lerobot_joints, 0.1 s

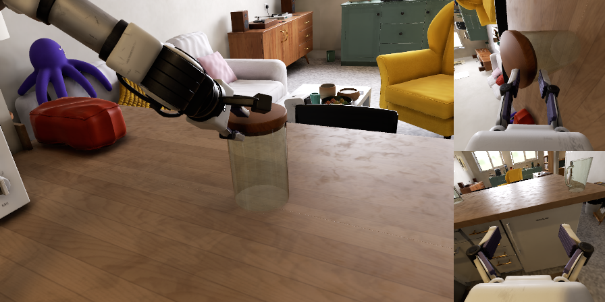R joints 111 43 105 99 -72 6, 582 -330 98, 76 64 -7, 63 -77 -14, 96. L joints 146 49 102 51 46 25, 598 636 207, 52 60 -61, -40 -46 -79, 33. Torso joints 746. Camera 450 4 460, 17 89 -43, 97 -24 -11
{"right_j1.pos": 111.2, "right_j2.pos": 43.2, "right_j3.pos": 105.4, "right_j4.pos": 99.1, "right_j5.pos": -71.8, "right_j6.pos": 6.1, "right_grip.pos": 100, "left_j1.pos": 145.8, "left_j2.pos": 48.6, "left_j3.pos": 101.6, "left_j4.pos": 50.5, "left_j5.pos": 45.9, "left_j6.pos": 24.6, "left_grip.pos": 35, "t1.pos": 745.8}

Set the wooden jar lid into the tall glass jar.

{"right_j1.pos": 111.3, "right_j2.pos": 43.3, "right_j3.pos": 105.4, "right_j4.pos": 99.1, "right_j5.pos": -71.8, "right_j6.pos": 6.1, "right_grip.pos": 100, "left_j1.pos": 147.1, "left_j2.pos": 49.0, "left_j3.pos": 103.4, "left_j4.pos": 50.9, "left_j5.pos": 47.2, "left_j6.pos": 24.2, "left_grip.pos": 35, "t1.pos": 745.8}
